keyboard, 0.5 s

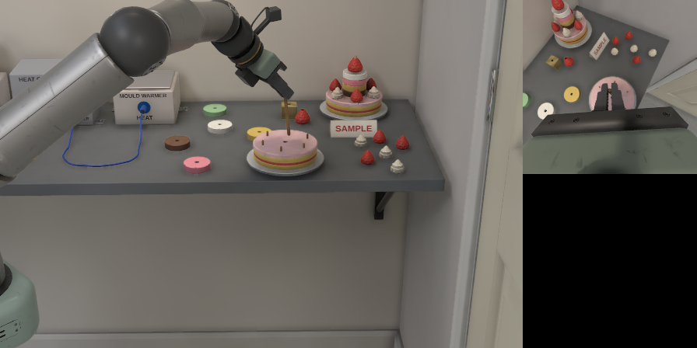R 41 576 1589, 56 75 35, 54 0 -84, 6. Camera 733, 0 43 90, 100 1 0

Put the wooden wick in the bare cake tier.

> d1 f6 k3 j5 x1
